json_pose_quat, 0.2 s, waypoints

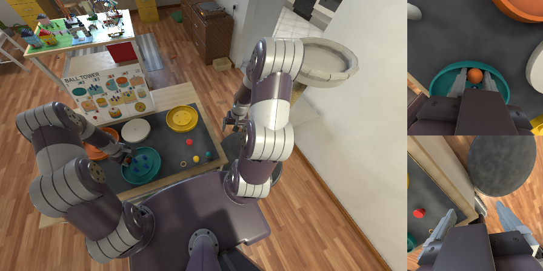R 345 -316 922, 0 0 -100, -41 -91 0, 94. L 415 268 811, -1 0 -100, 82 -57 0, 39. Base. Camera 6 -23 1570, 48 -17 -86, -34 -94 0
{"right": {"position": [0.345, -0.316, 0.922], "rotation": [0.000, 0.978, -0.208, -0.001], "gripper": 0.094}, "left": {"position": [0.415, 0.268, 0.811], "rotation": [0.000, -0.887, -0.462, 0.003], "gripper": 0.039}, "base": [0.000, 0.000, 0.000]}

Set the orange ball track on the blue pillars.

{"left": {"position": [0.420, 0.270, 0.837], "rotation": [0.001, -0.895, -0.446, 0.003], "gripper": 0.034}}
